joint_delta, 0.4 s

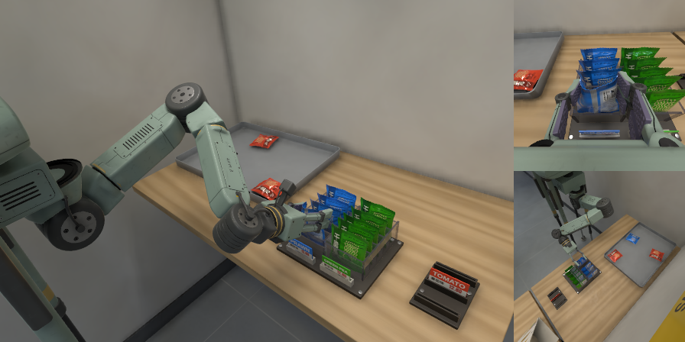R joints -3 111 99 128 130 107 -122, 635 -326 933, 89 1 -45, -1 -100 -3, 57. Torso joints 617. Base. Camera 156 -702 1438, 56 64 -53, 70 -71 -12

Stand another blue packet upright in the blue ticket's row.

R499486516510520506469513 B500500500
